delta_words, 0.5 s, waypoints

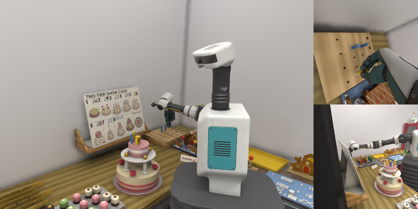R 109 563 1613, 17 96 -22, 6 21 98, 1, tips 15 40 124, 24 54 125, 5 59 125, -10 40 57, -22 40 52. Base. Camera 691, 1 25 97, 100 -4 0

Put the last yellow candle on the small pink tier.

R left 18 up 9 near 65 tipnear 15 ccw 17 tipright 4 close 1t501511496i499495498m500493497r500502499l500502499 B500500500
